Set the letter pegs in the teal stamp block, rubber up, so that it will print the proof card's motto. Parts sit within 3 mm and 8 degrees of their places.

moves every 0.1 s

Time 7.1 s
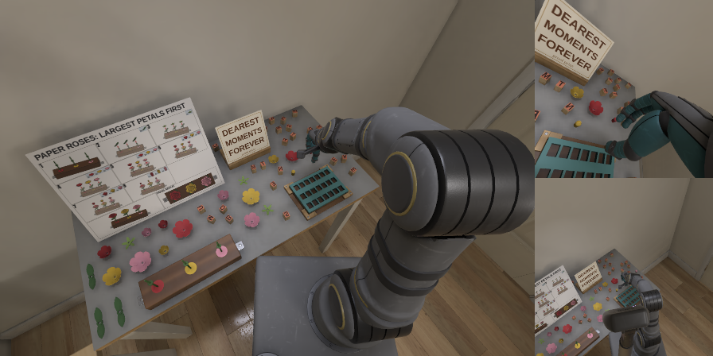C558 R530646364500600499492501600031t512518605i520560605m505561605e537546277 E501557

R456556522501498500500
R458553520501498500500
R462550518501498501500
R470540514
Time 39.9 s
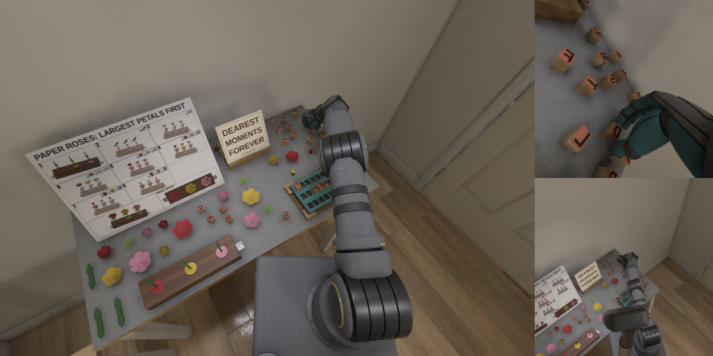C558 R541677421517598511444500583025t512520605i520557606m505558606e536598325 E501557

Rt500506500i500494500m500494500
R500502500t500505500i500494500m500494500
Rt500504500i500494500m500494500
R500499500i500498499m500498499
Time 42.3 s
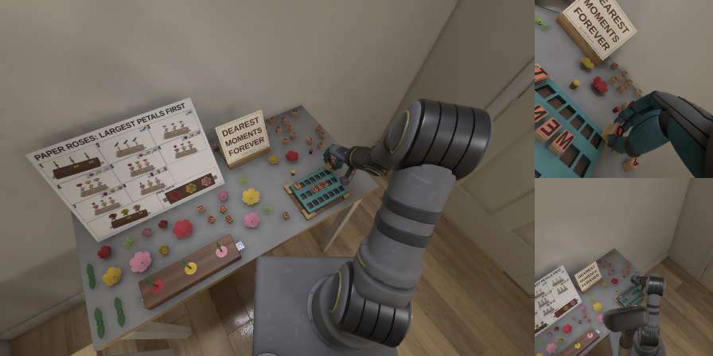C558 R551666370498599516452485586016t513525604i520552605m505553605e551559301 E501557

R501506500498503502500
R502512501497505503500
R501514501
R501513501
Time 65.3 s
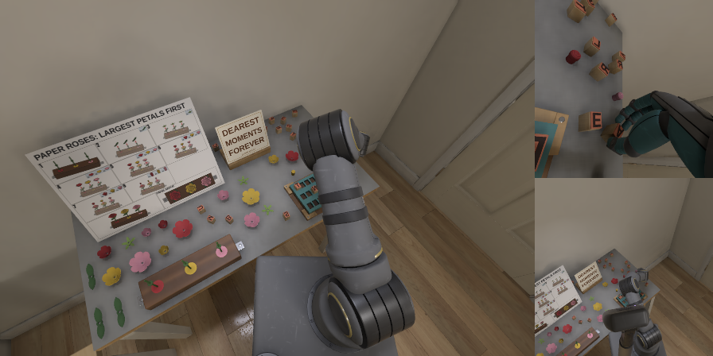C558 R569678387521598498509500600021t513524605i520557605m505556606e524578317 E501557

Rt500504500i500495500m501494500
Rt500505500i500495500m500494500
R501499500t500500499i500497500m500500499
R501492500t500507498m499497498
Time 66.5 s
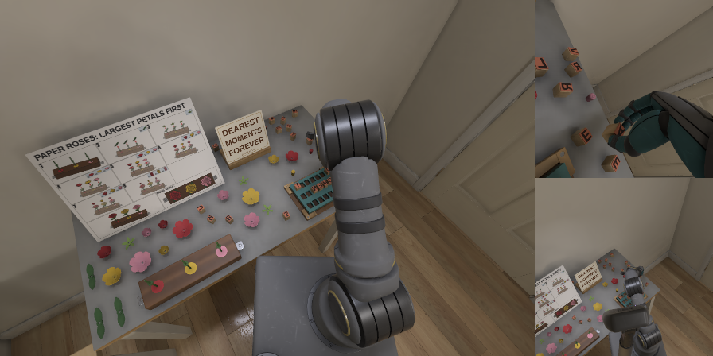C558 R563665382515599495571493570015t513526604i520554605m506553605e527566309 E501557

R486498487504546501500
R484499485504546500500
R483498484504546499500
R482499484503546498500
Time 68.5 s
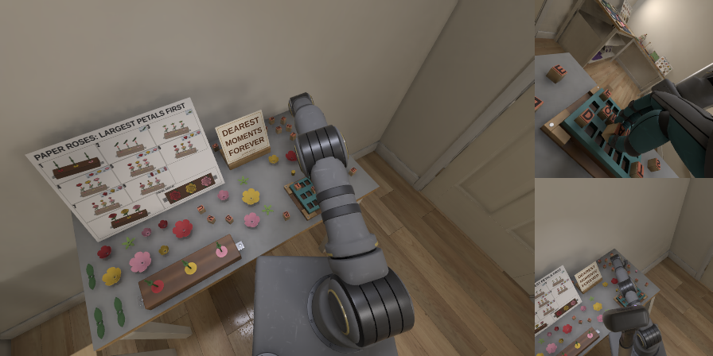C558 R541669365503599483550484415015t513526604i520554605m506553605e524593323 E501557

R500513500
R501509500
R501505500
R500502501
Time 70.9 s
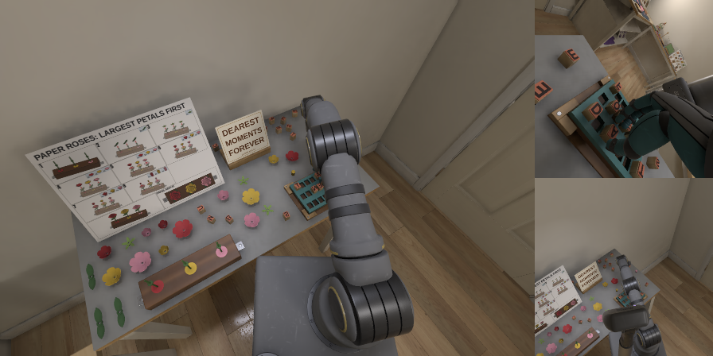C558 R541670364484598489553499415026t513520605i520558605m506559606e529588322 E501557

R467485484500494501500
R449491475500489501500m500501500
R438496470500487500500
R433500467500485500500
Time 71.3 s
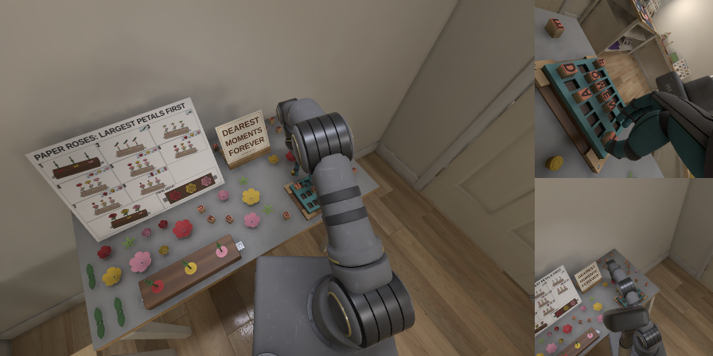C558 R523667356485598488563500423030t513518605i520561605m506561606e521579316 E501557

R431501467500484501500
R431502468500484501500
R430503469500484501500
R429503470500485500500
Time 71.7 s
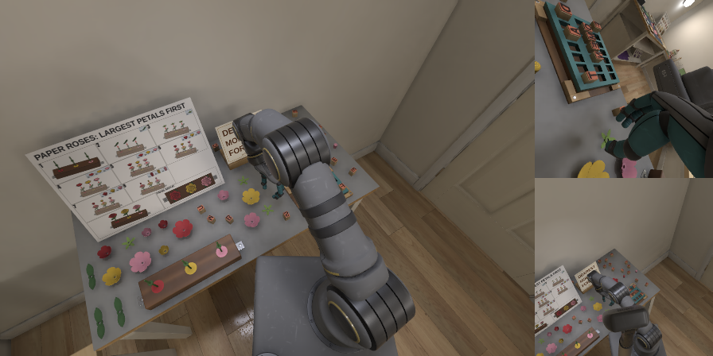C558 R498668344487598485578500437030t513518605i520561605m506561606e510576309 E501557

R429503470499486500500
R429503471499486501500
R430503472499486501500
R433503473500487501500
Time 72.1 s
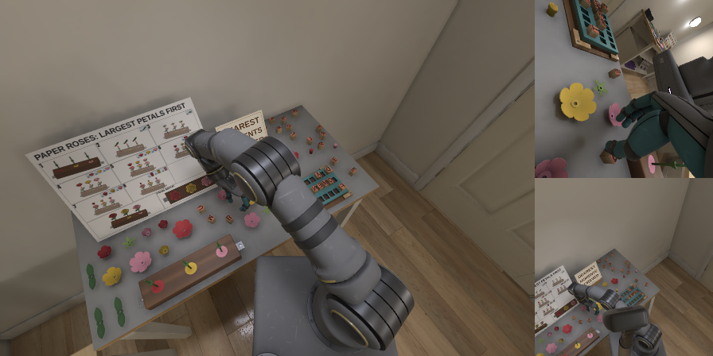C558 R472670334490598482588500452030t513518605i520561605m506561606e498581304 E501557

R439504476500490501500
R452508482500494501500
R466512488499497501500
R482510494
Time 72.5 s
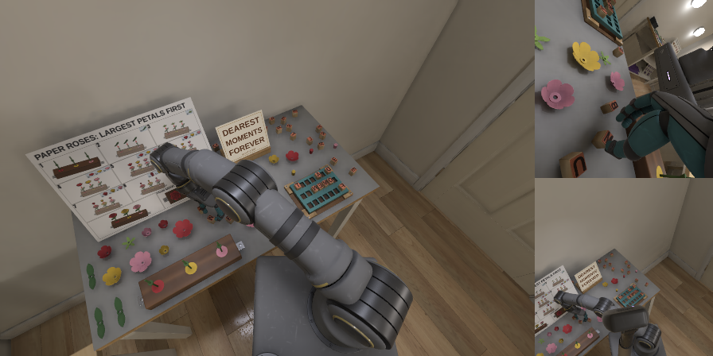C558 R455673328492598481591500459030t513518605i520561605m506561606e490591301 E501557

hold
hold
hold
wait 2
R502506501
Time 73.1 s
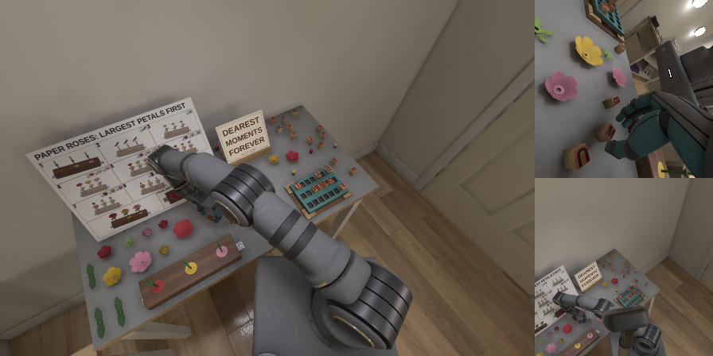C558 R454674327491598481591500459030t513518605i520561605m506561606e489594301 E501557

R502512501t500504500i500498500m500496500
R502514500t500506500i500496500m500494500
R501511500t500506500i500496500m500494500
R501506500t500505500i500496500m500494500
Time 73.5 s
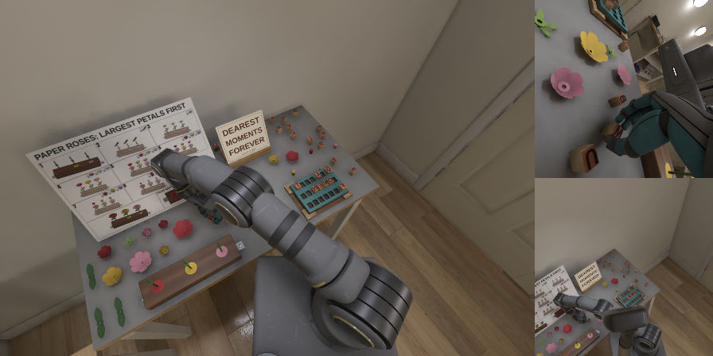C558 R455678327491598481591500459021t513523605i520557605m506556606e488596301 E501557

Rt500504500i500496500m500494500
Rt500500499i500496500m500499499
R501498500i500495500
R501491500t500505499i499499500m499496499
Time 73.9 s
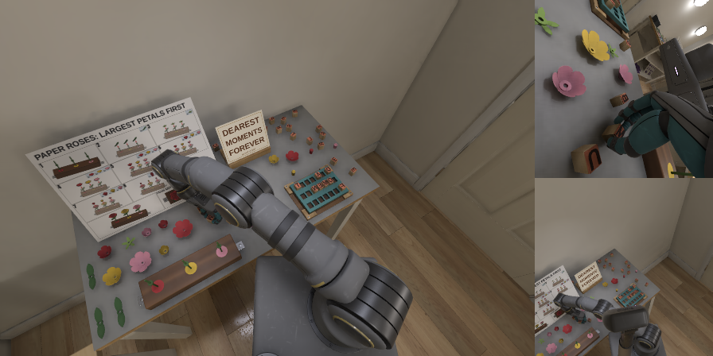C558 R455678327491598481591500459018t513523604i520554605m506554605e488597301 E501557

R502482501500498500500t501512498i499498499m499493499
R509475504501490500500t501516496i499496498m499492498
R519472509502481501500t501516496i499494498m500492497e509466495
R532472516502473501500m500491496
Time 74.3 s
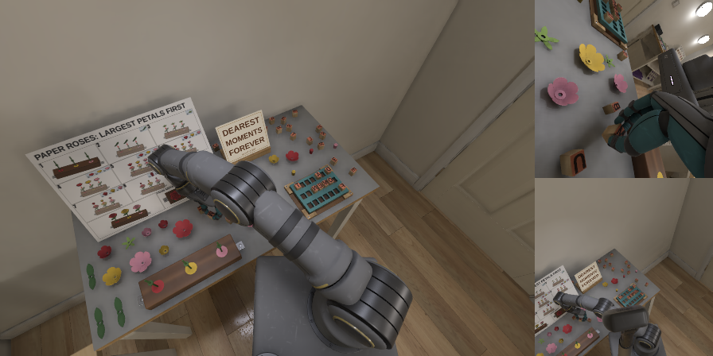C558 R457671329493598481595501468015t513525605i520554605m505552606e490589300 E501557

R543473523502469500500
R550476528502466499500
R553479530502466498500
R554482529502465499500
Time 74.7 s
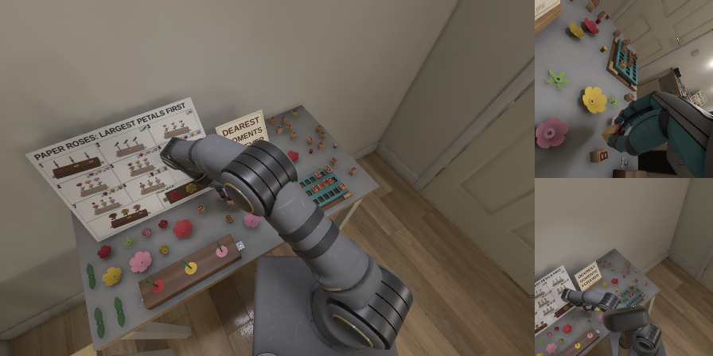C558 R474662338500598482600501508015t513525605i520554605m506552606e497574297 E501557

R554485528503464499500
R553488526503462500500
R552490525503461500500
R550491524502461501500
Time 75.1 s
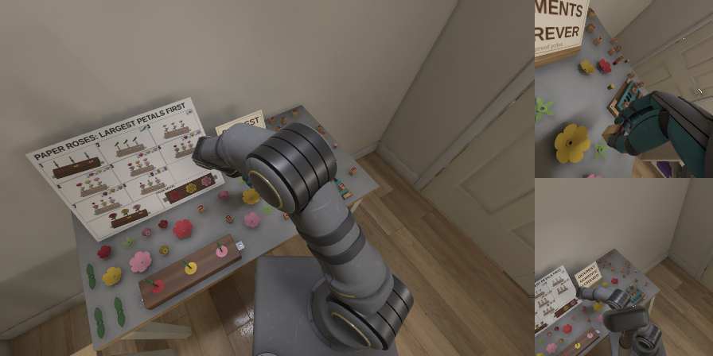C558 R493658348507599487586500551015t513525605i520554605m506552606e507561292 E501557

R550492523502460501500
R550494521502460502500
R551495519501460503500
R552496517500461503500
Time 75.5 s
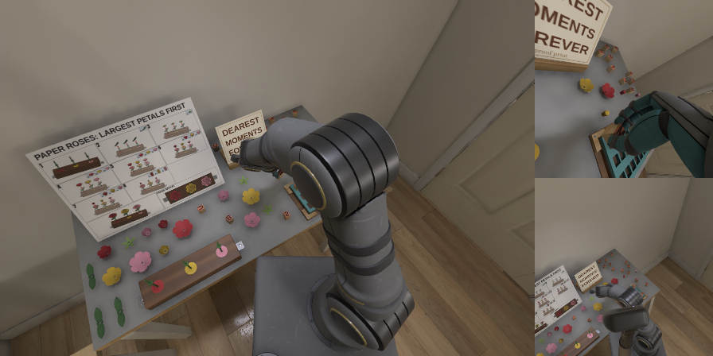C558 R510656356510599494551500586015t513525605i520554605m506552606e519552286 E501557

R552498515500463503500
R542499511500470503500
R531500507499479502500
R523500505499485501500
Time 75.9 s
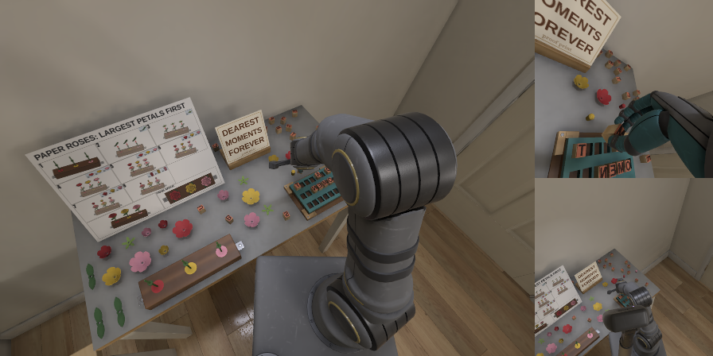C558 R526655360509600497514502599015t513525605i520554605m506552606e528549284 E501557

R521500505499488501500
R521501504499488501500e514500505
R520502503499488501500t500514496m499491496e526500506
R519503502499489501500e536500506
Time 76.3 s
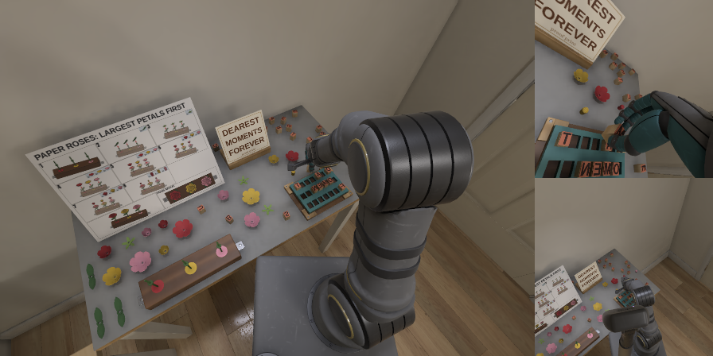C558 R533656361508600497499503600015t513525605i520554605m506552606e533549285 E501557

R518502502500490501500e540501504
R518502503501490501500e539503503
R518502503501490501500
R517502503501490502500
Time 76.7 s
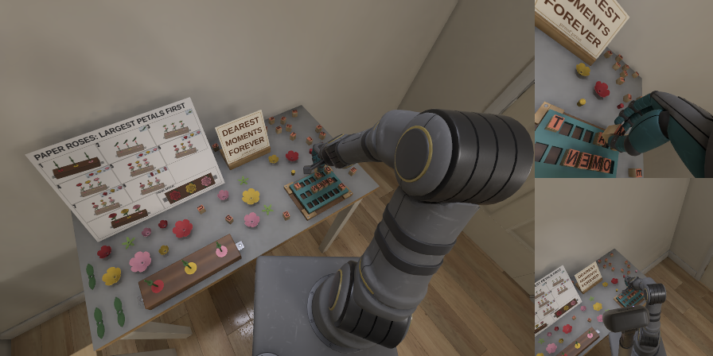C558 R539657362508600498486503599015t513525605i520554605m505552606e546550287 E501557

R517502502501490501500
R517502502501491501500
R521508500503488502500
R526513500505485503500
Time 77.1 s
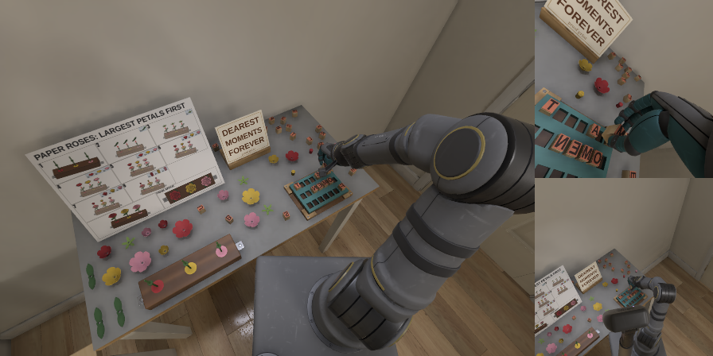C558 R545658362507600500473502596015t513525605i520554605m505552606e559552286 E501557

R531515499509482505500
R528516498511484505500
R522516497511487506500t499514496i500495499
R513512498508492504500
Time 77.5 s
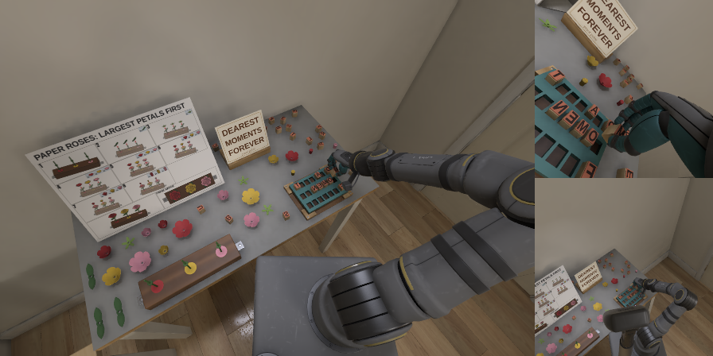C558 R554664362500599512455489589015t513525605i520554605m505552606e584567279 E501557

R507506499
hold
hold
hold
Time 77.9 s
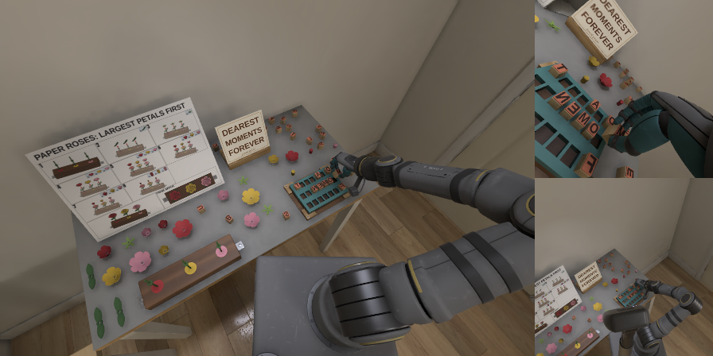C558 R556666361498599516452485587015t512525605i520554605m505552606e589571277 E501557

R500507499501495500500
R499512499502490500500
R500515499
R500512500501495500500
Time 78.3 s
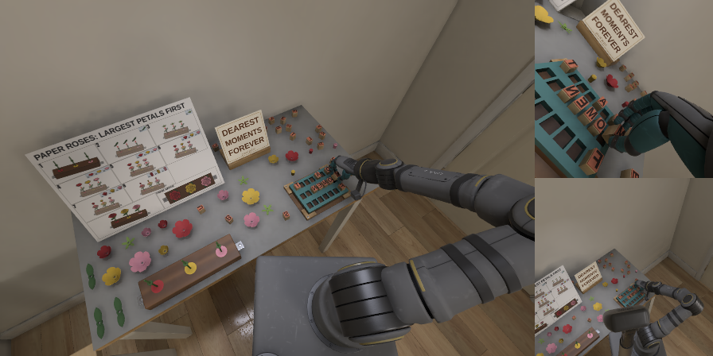C558 R556670361496598517445483582015t512525605i520554605m505552606e592576277 E501557

R499509500
R500506500
R502503500m500490495
R503501500
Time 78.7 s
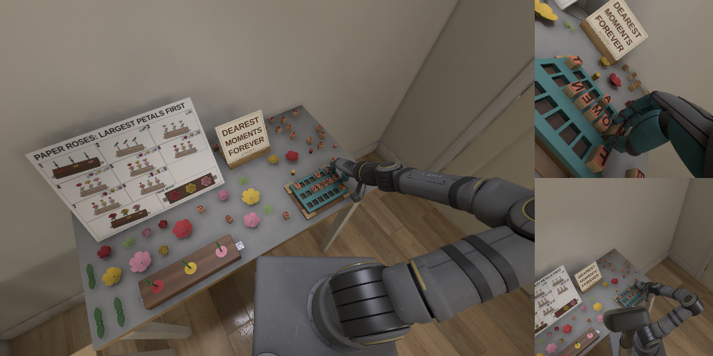C558 R556672361496598518444483581015t512525605i520553605m506552605e593578277 E501557

R502500500499500496500
R499501501497500492500
R496502501496500488500
R496504502496500487500e476479521
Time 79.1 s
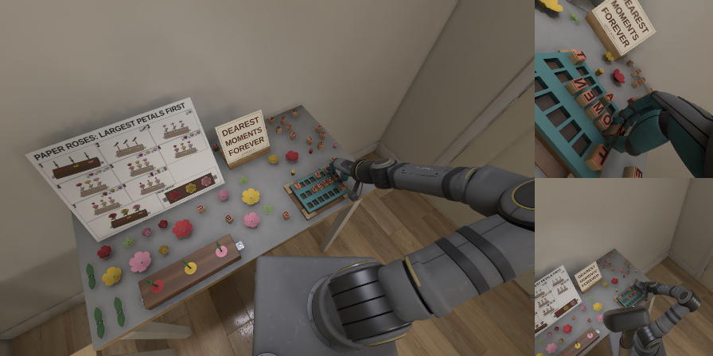C558 R556672361506599514443492582015t512525605i520553605m506552605e589574281 E501557

R496505501497500488500e481486518
R497505501498500491500
R498504501498500494500
hold
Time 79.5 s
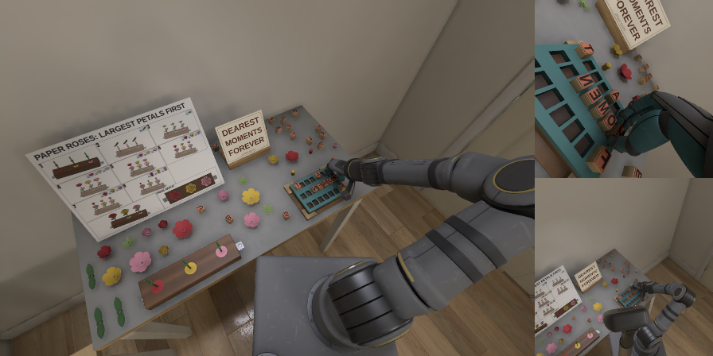C558 R555674361516598512442500582015t512525605i520553605m506552605e584570286 E501557

hold
R500501500500500500500
hold
hold
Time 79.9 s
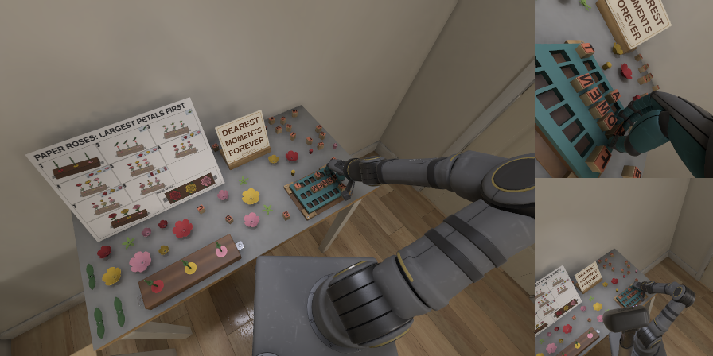C558 R555674361517598512442500582015t512525605i520553605m506552605e584570287 E501557

Rt501515495m499491496
hold
hold
hold
hold
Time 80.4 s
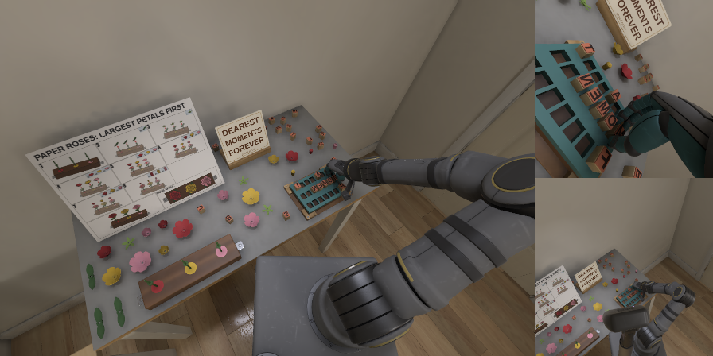C558 R555674361517598512442500582015t513525605i520553605m506552605e584570287 E501557

hold
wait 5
R500499500t501513496m499492496
Rt500506499i499498500m500496499
Rt500499500i500501500m501500500
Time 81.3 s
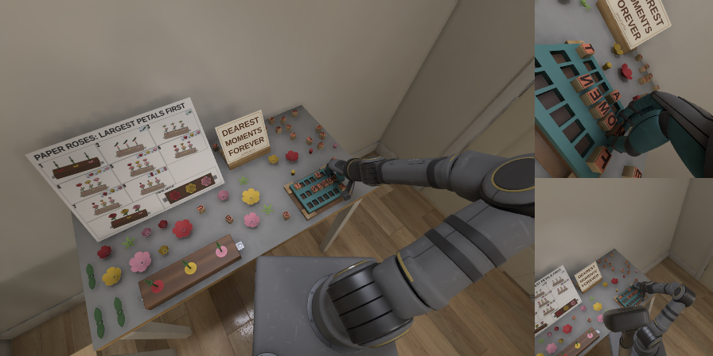C558 R555674361516598512442500582016t513524605i520554606m506552605e584570287 E501557

Ri500501500m500501500
R500499501t500499500i500502500m500502500
R500497501t500498500i500502500m500503500
R500491501t500496500i500504500m500504500
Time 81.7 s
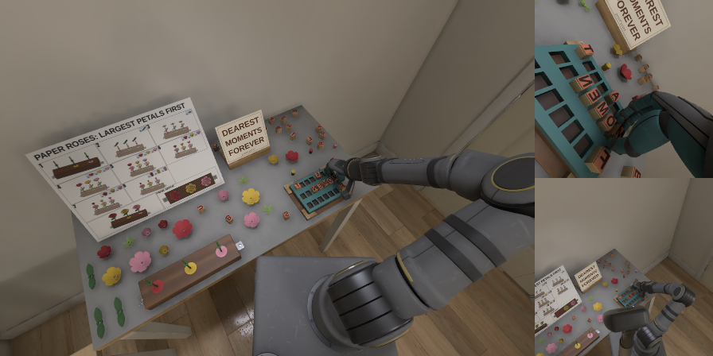C558 R555673361516598512442500582021t513522605i520556606m506554605e583569287 E501557

R500485503t500499500i500501500
R500485518500499500500t500498500i500502500m500504500
R499489537500498500500
R498495557500495500500
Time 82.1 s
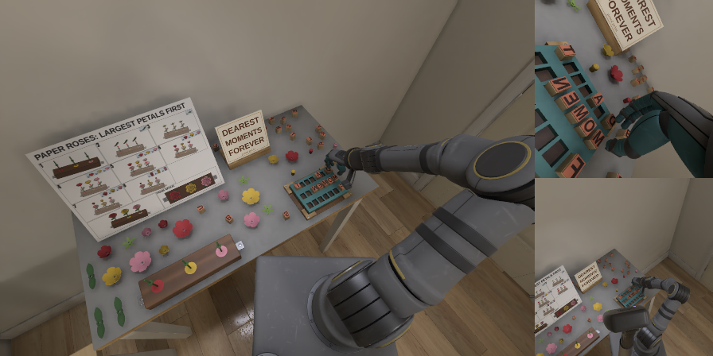C558 R555669369516598512441500581026t513520605i520558606m506559605e577565290 E501557

R497498570500493500500t500500499
R497499576500492499500
R497501577500492499500
R497504572501492499500
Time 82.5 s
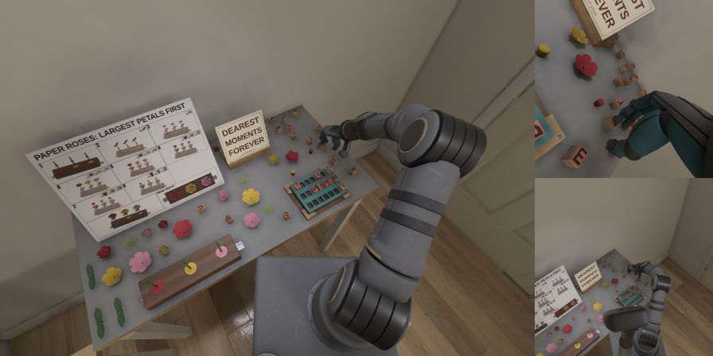C558 R554669396515598513433501574026t513520604i520559606m506559605e562572309 E501557

R498508565501492500500
R498513551501494500500
R498515536501496499500e484545523
R498511520
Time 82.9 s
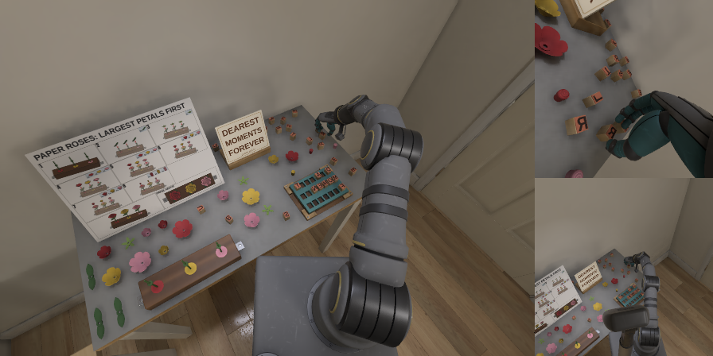C558 R553673413514598514428501569027t513520604i520559606m506559605e555589321 E501557

hold
hold
R502501500
hold
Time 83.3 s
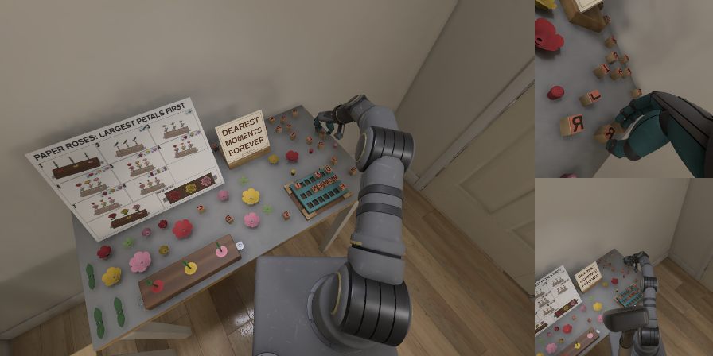C558 R553673414515598515428500569027t513520604i520559606m506559605e553592322 E501557

hold
hold
hold
R500500499
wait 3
R500506500
